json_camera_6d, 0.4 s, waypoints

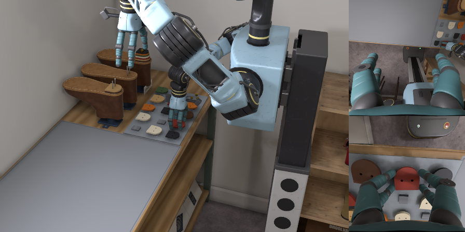R 15 27 1948, -2 84 54, -27 51 -82, 44, tips 19 -30 131, 19 30 131, -19 34 131, -19 -34 131. L -124 -185 1414, -2 85 53, 26 -51 82, 112, tips 19 66 131, 19 -66 131, -19 -66 131, -19 66 131. Base. Camera 1088, 2 -84 -54
{"right": {"position": [0.015, 0.027, 1.948], "rotation": [0.964, 0.163, -0.211, -0.266, 0.513, -0.816], "gripper": 0.044, "thumb": [0.019, -0.030, 0.131], "index": [0.019, 0.030, 0.131], "middle": [-0.019, 0.034, 0.131], "ring": [-0.019, -0.034, 0.131]}, "left": {"position": [-0.124, -0.185, 1.414], "rotation": [-0.965, -0.153, 0.212, 0.261, -0.512, 0.818], "gripper": 0.112, "thumb": [0.019, 0.066, 0.131], "index": [0.019, -0.066, 0.131], "middle": [-0.019, -0.066, 0.131], "ring": [-0.019, 0.066, 0.131]}, "base": [0.000, 0.000, 0.000]}

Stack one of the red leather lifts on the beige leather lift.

{"right": {"position": [-0.025, -0.037, 1.907], "rotation": [0.959, 0.172, -0.225, -0.283, 0.509, -0.813], "gripper": 0.026, "thumb": [0.019, -0.021, 0.128], "index": [0.019, 0.016, 0.127], "middle": [-0.019, 0.018, 0.128], "ring": [-0.019, -0.019, 0.128]}, "left": {"position": [-0.124, -0.185, 1.414], "rotation": [-0.965, -0.153, 0.211, 0.260, -0.512, 0.818], "gripper": 0.112, "thumb": [0.019, 0.066, 0.131], "index": [0.019, -0.066, 0.131], "middle": [-0.019, -0.066, 0.131], "ring": [-0.019, 0.066, 0.131]}, "base": [0.000, 0.000, 0.000]}
